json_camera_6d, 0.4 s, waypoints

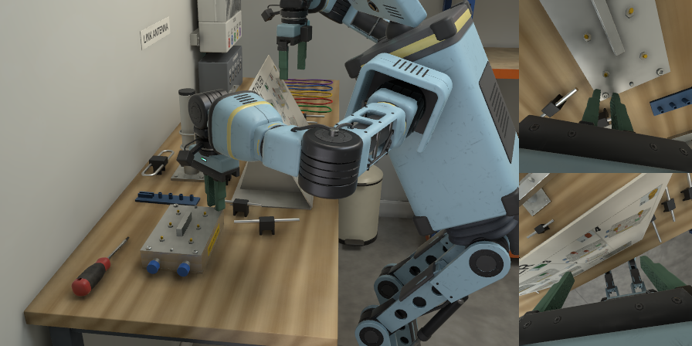R 88 -271 1415, 1 91 41, 43 -37 82, 110. L -93 63 1154, 1 91 42, -66 -30 68, 18. Base. Camera 1468, -1 -91 -41
{"right": {"position": [0.088, -0.271, 1.415], "rotation": [-0.902, -0.172, 0.396, 0.432, -0.373, 0.822], "gripper": 0.110}, "left": {"position": [-0.093, 0.063, 1.154], "rotation": [-0.747, 0.286, -0.600, -0.664, -0.302, 0.684], "gripper": 0.018}, "base": [0.000, 0.000, 0.000]}

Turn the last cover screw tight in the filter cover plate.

{"right": {"position": [0.087, -0.271, 1.415], "rotation": [-0.902, -0.172, 0.396, 0.432, -0.373, 0.822], "gripper": 0.110}, "left": {"position": [-0.093, 0.063, 1.154], "rotation": [0.048, 0.418, -0.907, -0.999, 0.028, -0.040], "gripper": 0.018}, "base": [0.000, 0.000, 0.000]}
